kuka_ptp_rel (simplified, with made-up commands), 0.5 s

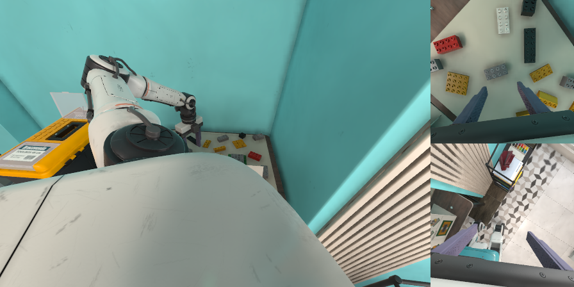R joints 133 39 -97 110 -51 98 -108, 343 -144 419, 0 0 -100, 0 -100 0, 128. L joints 70 112 -105 83 -76 58 89, 157 696 68, 1 0 -100, 83 56 0, 77. Torso joints 378. Base. Head 73 40. Camera 94 82 607, 22 74 -64, 96 -29 0

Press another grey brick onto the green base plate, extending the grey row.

L: PTP_REL {A1 0.54, A2 -0.52, A3 -4.73, A4 -6.34, A5 5.51, A6 -2.04, A7 0.35}
